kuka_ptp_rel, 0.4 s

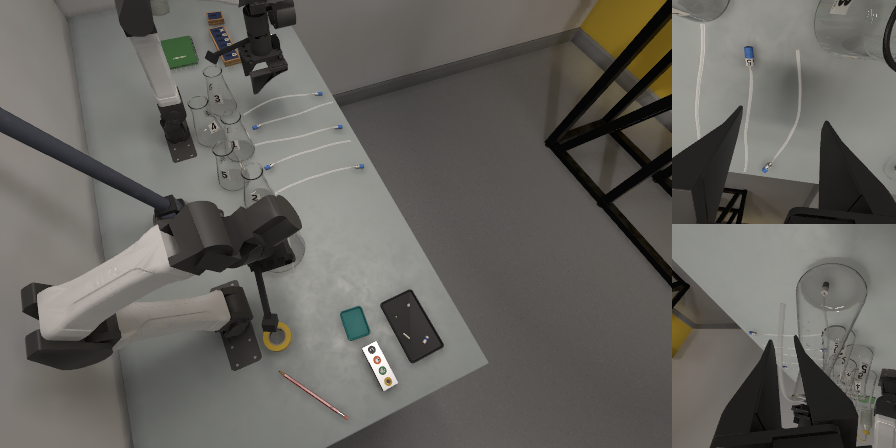R joints 2 -44 116 81 71 -76, 212 -278 200, 41 35 -84, -91 19 -36, 20. L joints 1 3 100 76 90 2, 306 297 126, 1 0 -100, -2 100 0, 75. Camera 171 -529 830, 22 40 -89, 92 -40 5

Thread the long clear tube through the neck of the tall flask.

R: PTP_REL {A1 0.36, A2 -0.08, A3 -0.57, A4 0.34, A5 0.25, A6 0.08}
R: GRIP(52.1)
